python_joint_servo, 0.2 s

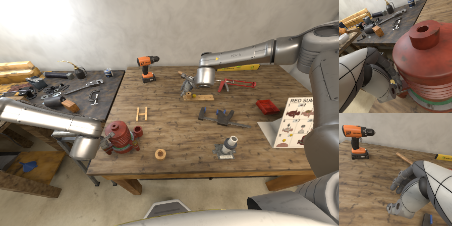R joints 89 59 -100 96 -128 41 -69, 710 -175 202, 15 39 -91, 93 -36 0, 31, tips 15 27 134, 25 74 136, 7 74 135, -11 43 71. L joints 82 62 -114 129 -149 75 -33, 475 276 86, 9 -13 -99, -78 -63 1, 2, tips 17 -42 131, 23 -47 128, 1 -72 135, -11 -45 61. Torso joints 894. Base. Camera 137 -16 689, 65 -9 -76, -14 -99 0
right.servo_j([1.555, 1.022, -1.750, 1.672, -2.232, 0.711, -1.211])
right.gripper.move(0.031)
right.move_thumb(0.015, 0.027, 0.134)
right.move_index(0.025, 0.074, 0.136)
right.move_middle(0.007, 0.074, 0.135)
right.move_ring(-0.011, 0.043, 0.071)
left.servo_j([1.431, 1.085, -1.995, 2.253, -2.593, 1.313, -0.576])
left.gripper.move(0.002)
left.move_thumb(0.017, -0.042, 0.131)
left.move_index(0.023, -0.047, 0.128)
left.move_middle(0.001, -0.072, 0.135)
left.move_ring(-0.011, -0.045, 0.061)
torso.move(0.894)
base.move(0.000, 0.000, 0.000)

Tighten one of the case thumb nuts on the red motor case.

right.servo_j([1.557, 1.017, -1.749, 1.673, -2.234, 0.718, -1.207])
right.move_thumb(0.015, 0.026, 0.134)
right.move_index(0.026, 0.074, 0.136)
right.move_middle(0.007, 0.075, 0.135)
left.servo_j([1.449, 1.153, -2.074, 2.303, -2.778, 1.196, -0.703])
left.gripper.move(0.000)
left.move_thumb(0.024, -0.085, 0.102)
left.move_index(0.022, -0.042, 0.124)
left.move_middle(0.006, -0.043, 0.121)
left.move_ring(-0.012, -0.047, 0.060)
